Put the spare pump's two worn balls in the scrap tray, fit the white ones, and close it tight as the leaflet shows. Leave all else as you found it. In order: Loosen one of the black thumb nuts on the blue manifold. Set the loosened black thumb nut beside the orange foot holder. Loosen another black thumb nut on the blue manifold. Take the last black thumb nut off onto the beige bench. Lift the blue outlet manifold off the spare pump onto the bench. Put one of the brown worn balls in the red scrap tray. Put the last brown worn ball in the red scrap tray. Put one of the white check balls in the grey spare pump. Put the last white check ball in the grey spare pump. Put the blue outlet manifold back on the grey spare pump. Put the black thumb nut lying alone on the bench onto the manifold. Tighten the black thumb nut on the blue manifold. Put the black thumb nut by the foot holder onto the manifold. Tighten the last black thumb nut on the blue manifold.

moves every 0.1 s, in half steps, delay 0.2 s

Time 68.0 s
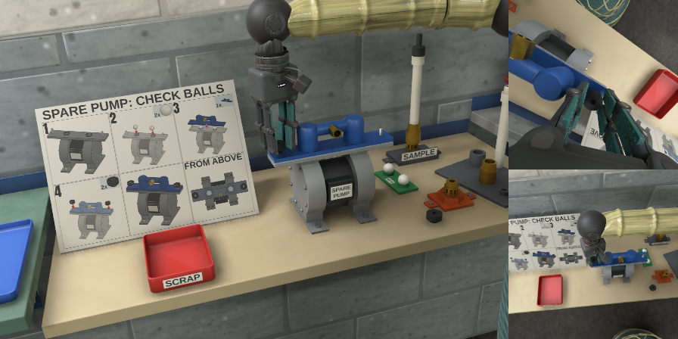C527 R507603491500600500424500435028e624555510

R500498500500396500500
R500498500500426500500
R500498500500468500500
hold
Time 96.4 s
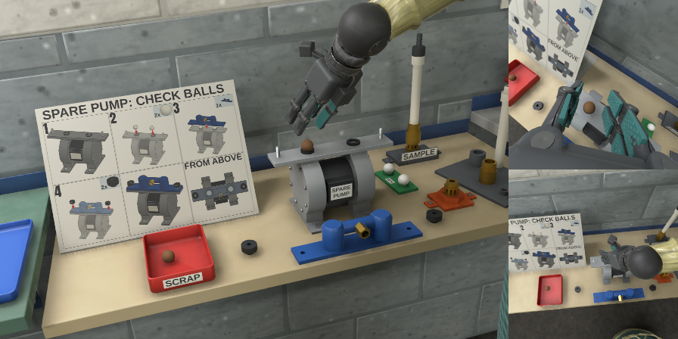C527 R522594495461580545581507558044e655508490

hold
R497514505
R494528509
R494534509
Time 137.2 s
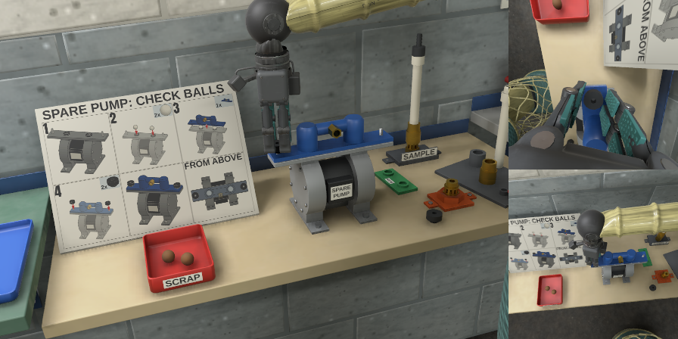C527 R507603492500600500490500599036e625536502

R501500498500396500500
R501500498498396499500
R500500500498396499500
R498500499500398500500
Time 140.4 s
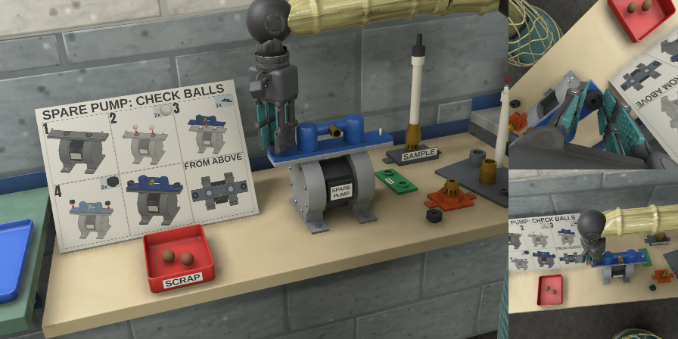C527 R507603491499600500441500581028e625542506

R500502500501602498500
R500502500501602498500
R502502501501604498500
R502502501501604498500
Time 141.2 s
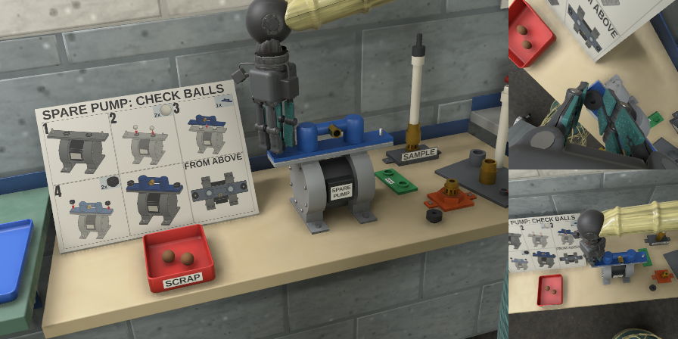C527 R507603491500600500580501560028e624524495

R502502501501602498500
R502502501502602499500
R502502501502604499500
R502502501501604496500e476450442
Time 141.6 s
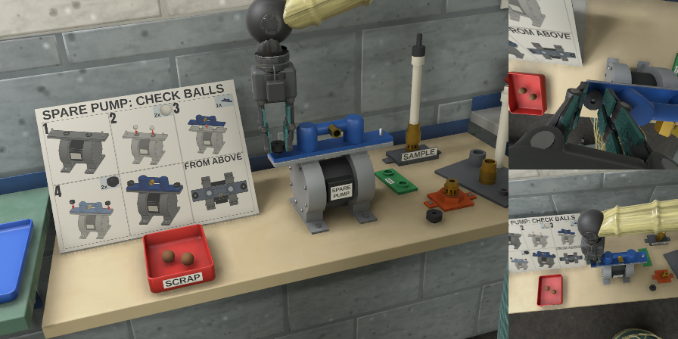C527 R507603491499600499599501486028e622514486

R502502501501604496500
R502502501503604497500
R501502502502580499500
R501502502501538498500
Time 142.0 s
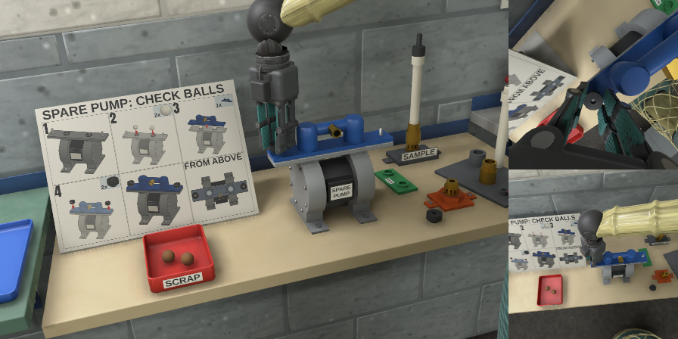C527 R507603491499600499560500420028e617504474

hold
hold
R501502502501500498510
R501502502501500498509
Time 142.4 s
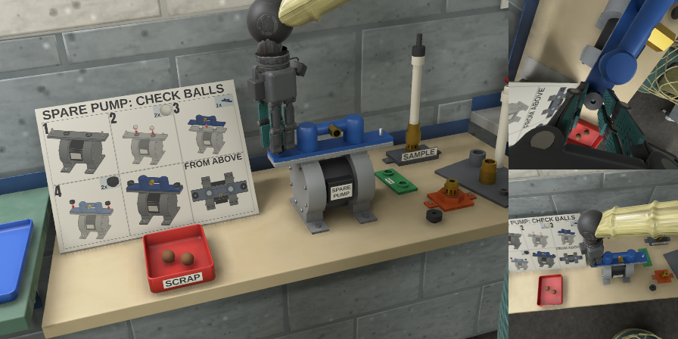C527 R507603491499600500545500411028e616502471

hold
hold
R499500498500492500500
R500500500500456500500
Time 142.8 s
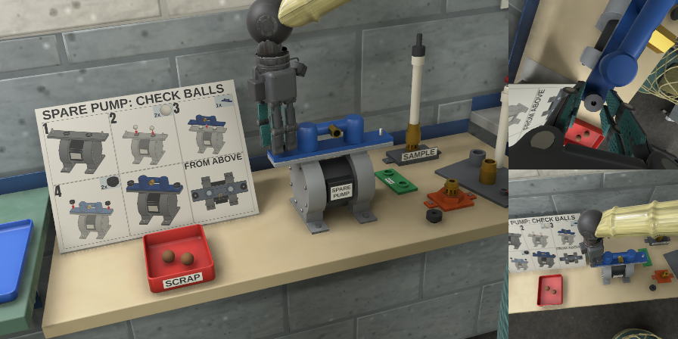C527 R507603492500600500545500411037e616502471

R500500500500416500500
R500500500500398500500
R500500500500396500500
R500498500498398499500
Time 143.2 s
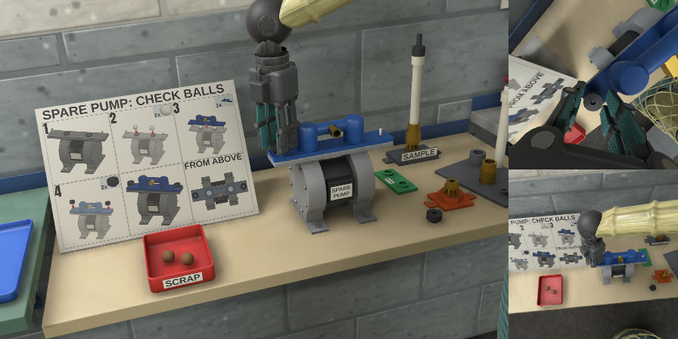C527 R507603492500600500584500445037e619508480

R500500500498398499500
R500500500499396502500
R501500498499396502500
R501500498500398500500
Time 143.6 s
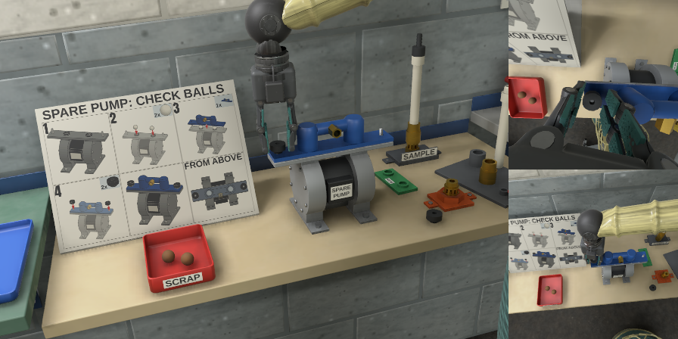C527 R507603492500600500598500520037e623519491

R500502500500398500500
R498502499498396499500
R499500498498396499500
R501500498500398500500
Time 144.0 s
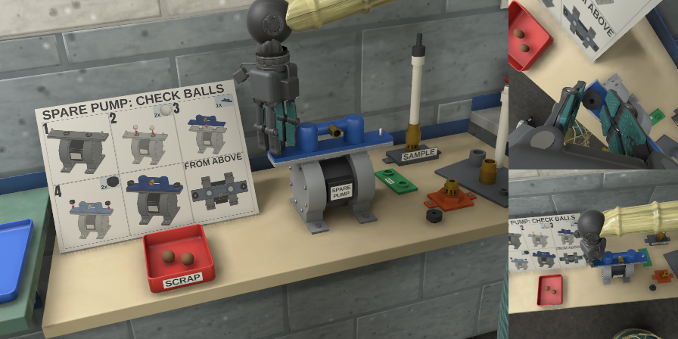C527 R507603492500600500555500584037e625529498

R500500500500398500500
R500500500500396500500
R500500500500396500500
R500500500500396500500
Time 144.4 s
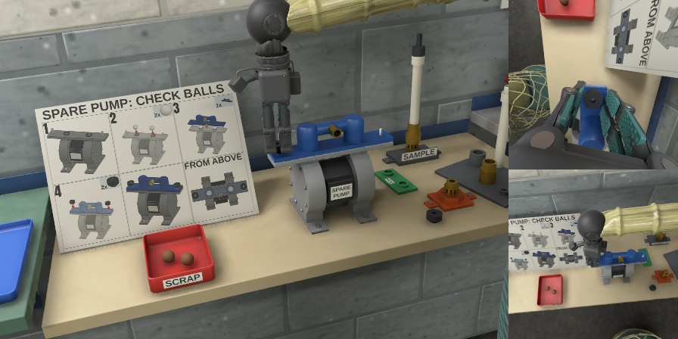C527 R507603492500600500480500598037e625538504

R499500498498396499500
R499500498498398499500
R498500499500398500500
R500500500500396500500
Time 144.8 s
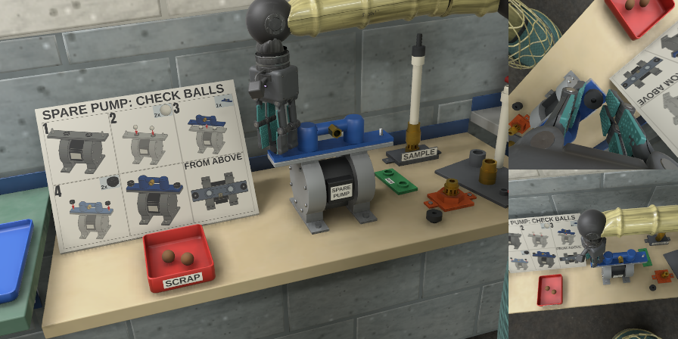C527 R507603492500600500417500555037e625547508

R500500500500396500500
R501502498500398500500
R501500498500398500500
R501500498500396500500
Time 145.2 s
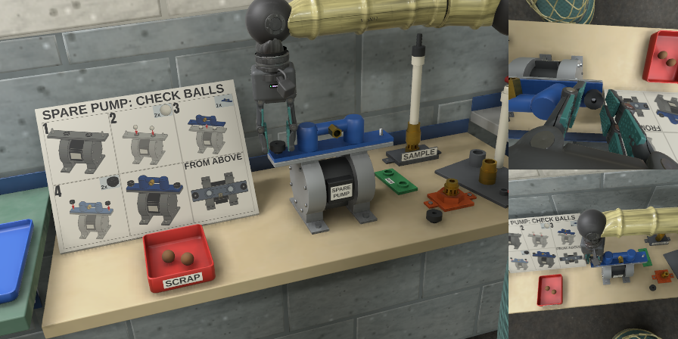C527 R507603492500600500402500481037e625554510

R498500499500404500500
R498500499500440500500
R500500500500478500500
hold
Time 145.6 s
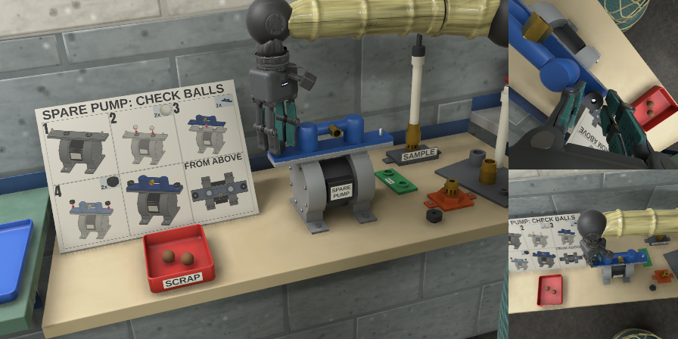C527 R507603492500600500433500426037e624559511

hold
R498500499500500500482
hold
hold
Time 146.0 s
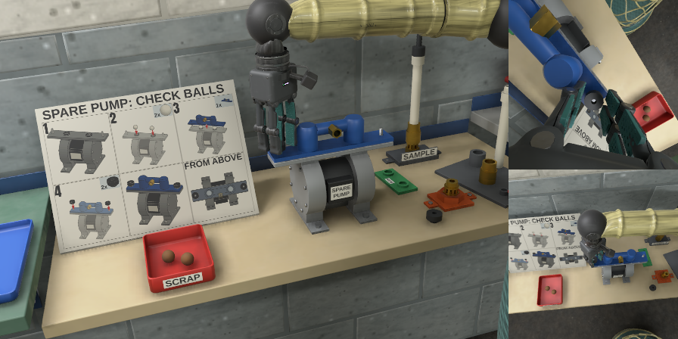C527 R507603492500600500435500424035e624559511

hold
R502498501500508500500
R500498500500544500500
R500500500500584500500
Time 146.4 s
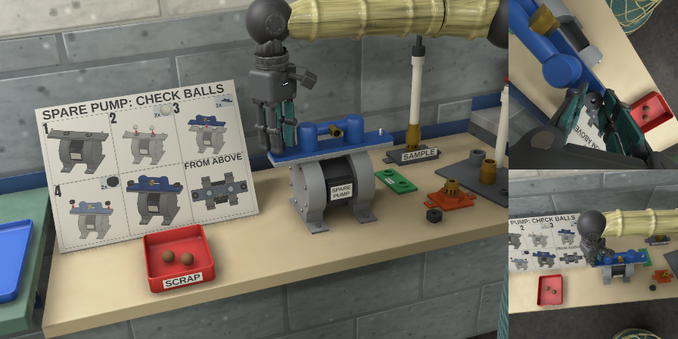C527 R507603492500600500433500426028e624559511

R500500500500602500500
R500500500500604500500
R501500498500604500500
R501500498501604498500
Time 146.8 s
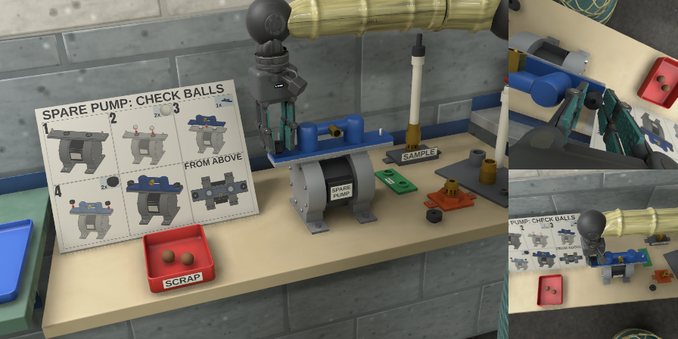C527 R507603492500600500401500486028e625553510

R501500498501602498500
R501500498501602498500
R500500500501604498500
R500500500501604498500
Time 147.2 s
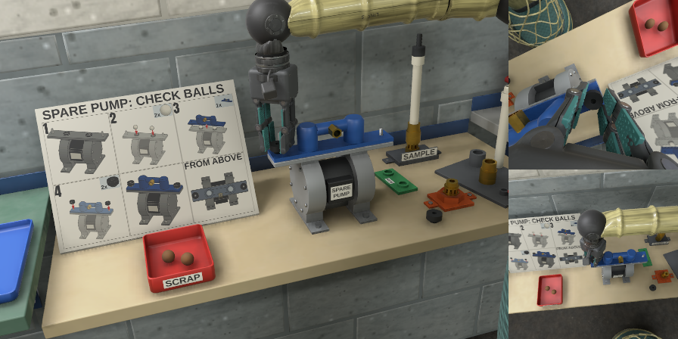C527 R507603492500600500420500560028e625545507

R500500500501604498500e498468483
R500500500501604498500
R500500500501604498500
R500500500502604499500
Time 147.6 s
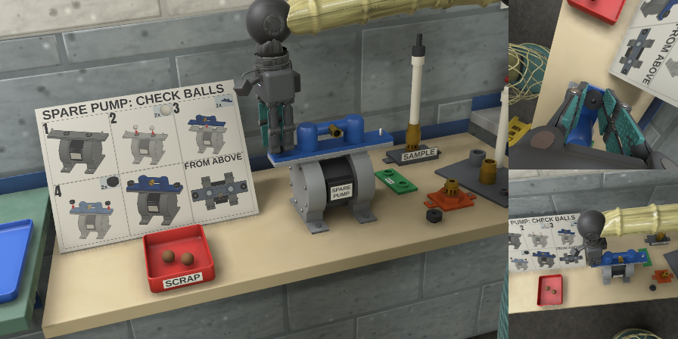C527 R507603492500600500485500599028e625538503

R500500500502602501500
R500500500502602499500
R500500500502604499500
R500500500502604499500
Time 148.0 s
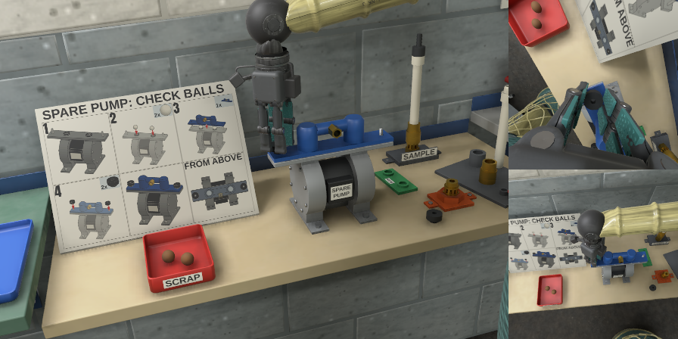C527 R507603491500600500559500581028e624528498

R500500500501604498500
R500502500501604498500
R501502502502604499500
R501502502502604499500
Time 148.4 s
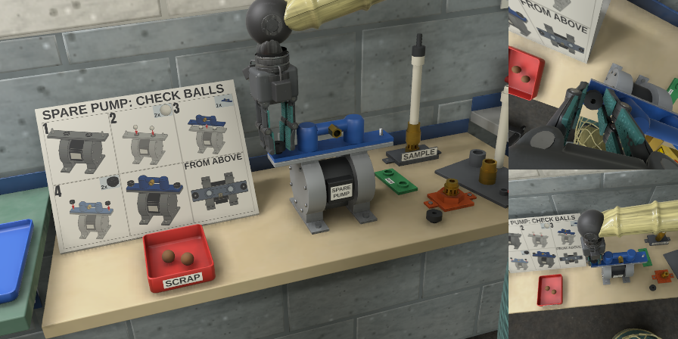C527 R507603491499600499599501515028e623519490

R501502502501604496500
R501502502501602496500
R501502502501602496500
R501502502502596499500
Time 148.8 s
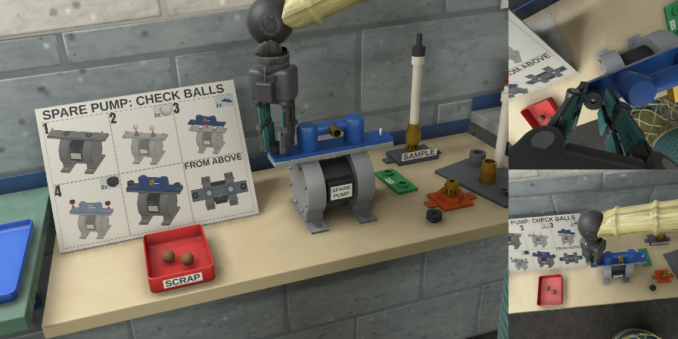C527 R507603491499600499581500441028e620509480

R501502502502560499500
R501502502501522498500
hold
hold
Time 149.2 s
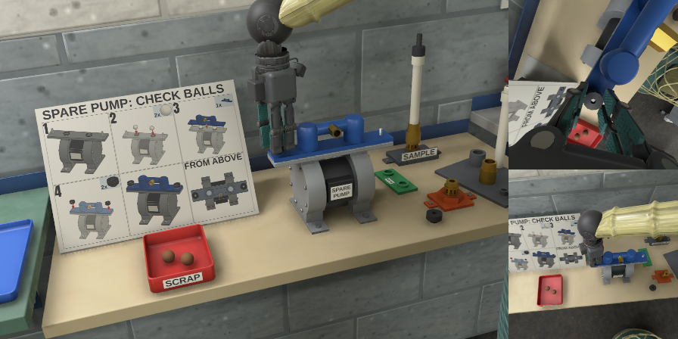C527 R506603491499600499545500411028e617504473

R501502502501498498510
R501502502501498498508
hold
hold
